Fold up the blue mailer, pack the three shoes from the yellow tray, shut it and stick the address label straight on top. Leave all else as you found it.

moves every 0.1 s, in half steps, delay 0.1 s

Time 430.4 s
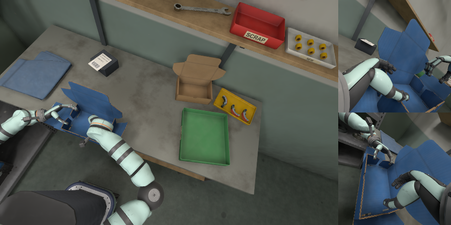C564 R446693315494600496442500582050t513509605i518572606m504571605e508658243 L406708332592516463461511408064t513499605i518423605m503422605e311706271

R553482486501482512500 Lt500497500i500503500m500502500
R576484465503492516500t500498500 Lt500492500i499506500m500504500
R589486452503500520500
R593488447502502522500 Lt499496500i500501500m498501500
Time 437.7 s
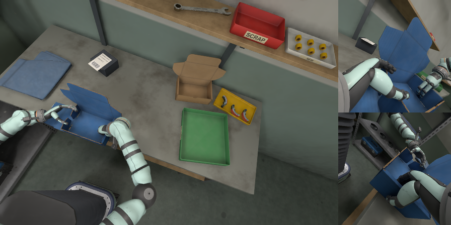C564 R451720313502600499406502533021t513525603i517558605m503559605e502675241 L406708332591516463461509408061t515497605i518424605m505422605e310705271

R506498496505500510500t501514496i500488497m500493498
R506498496503500512500t501515495i500486496m500491497
R508498495503500512500
R506496498505500512500t502515495i499486495m500492497
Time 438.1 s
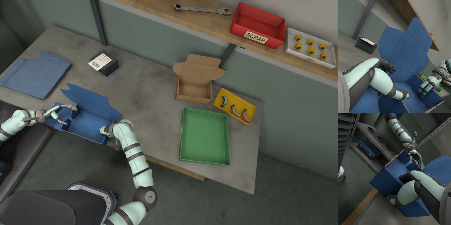C564 R452720312494600501406494533015t513529602i518556605m503556604e504677238 L406708332591516463461509408061t515497605i518424605m505422605e310705271

R504496498505500510500t502515495i499486495m500492497
R500496498502500506500m500493498
Rt501513495i500488496m500494498
Rt502515494i500488496m501494498
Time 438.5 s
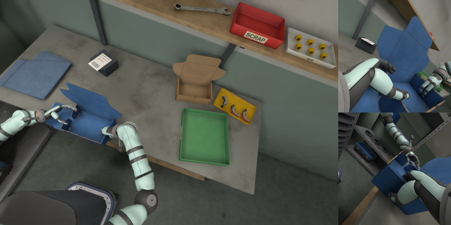C564 R453720312489599504406488532004t513533602i518550604m503551603e504679237 L406708332591516463461509408061t515497605i518424605m505422605e310705271

Rt502517493i500487495m501493497
Rt502518492i499486494m501493497
Rt502520491i499485494m500492497
R500498500502500498500i499484493m500491496 L500488498t498493500i500508500m498507500
R498498498508500495500t502522490i499483493 L500452498502502502500t499481498i500515499m498511499
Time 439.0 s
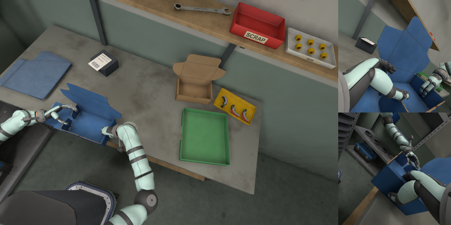C564 R453720312490599505406489532004t513534602i518550604m504550603e504679237 L406707332591516463461509408054t513494605i517428606m504426605e310705271

R498500496513502491500t503523489i499482492m500489496 L504430500506506504500t501470495i500522497m499514498e477456540
R500500496515502489500e509498489 L512448497515512511500t502467491i500523495m500514498
R500502496515502491500 L520476497523518516500t499505501i500499501m500500501
R500504496515502491500 L522488498527520518500t498510504i500497503m500501502
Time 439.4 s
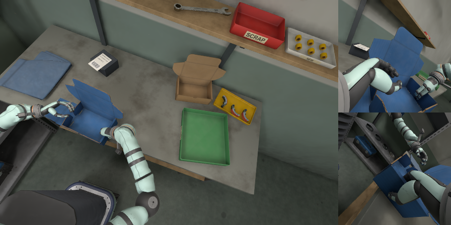C564 R453720312496599515406492532003t513534602i514550604m503549604e506679234 L409698331586527458453515413011t514467600i518448603m504438604e307696279

R500504496513502491500 L522494498527520518500t498508504i500498502m500505501
R500506496513502489500 L522494498527520518500i500504500m500511500
R500506498513502491500 L522492498527520518500t500495500i500506500m500510500
R502506498 L522492496527520518500t501488497i500508498m500502499
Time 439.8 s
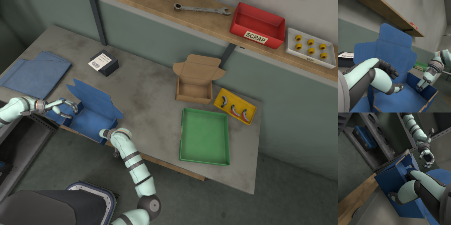C564 R452720312503597526406495533003t513534602i514550604m503549604e507679231 L414698331573550453436526428015t513475604i518447605m504446605e312691286

Rt502522489i503481491m501490494 L516494499519514513500t500499500i500501500m500501500
Lt501496499i500503499m500502500
Lt501488495i500508497m500507498
Lt500503500i500498500m500500501
